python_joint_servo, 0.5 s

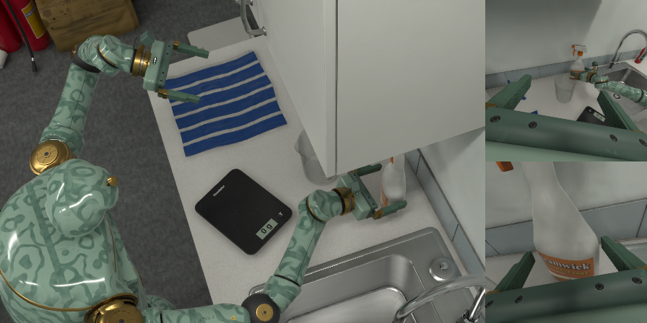R joints 83 18 -67 63 20 -54 -101, 822 -148 92, 96 -1 -28, -1 -100 0, 110. L joints 107 56 -41 124 106 -90 -124, 491 180 387, 80 -51 -32, -57 -81 -14, 110. Torso joints 250. Camera 273 -858 1671, 14 51 -85, 90 -42 -11
right.servo_j([1.447, 0.309, -1.170, 1.098, 0.347, -0.940, -1.766])
right.gripper.move(0.110)
left.servo_j([1.864, 0.985, -0.713, 2.163, 1.852, -1.567, -2.156])
left.gripper.move(0.110)
torso.move(0.250)

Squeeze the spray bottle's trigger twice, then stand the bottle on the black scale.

right.servo_j([1.450, 0.208, -1.211, 0.838, 0.245, -0.745, -1.772])
left.servo_j([1.862, 0.985, -0.712, 2.163, 1.852, -1.566, -2.157])
